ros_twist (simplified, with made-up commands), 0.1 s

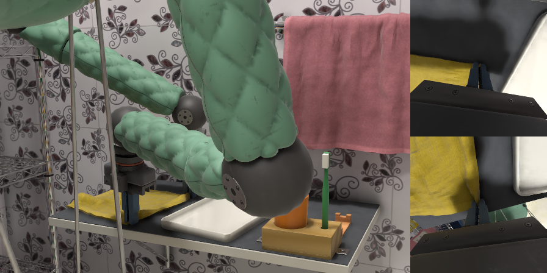R 464 169 15, 7 9 -99, 4 -100 -9, 4. L 682 175 15, 7 10 -99, 9 -99 -9, 4. Camera -339 -650 410, 78 59 -19, 60 -80 -3

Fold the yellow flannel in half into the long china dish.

right_twist: {linear: {x: 0.000, y: 0.000, z: 0.000}, angular: {x: 0.00, y: 0.00, z: 0.00}}
right_gripper: {position: 0.000}
left_twist: {linear: {x: 0.000, y: 0.000, z: 0.000}, angular: {x: 0.00, y: 0.00, z: 0.00}}
left_gripper: {position: 0.000}
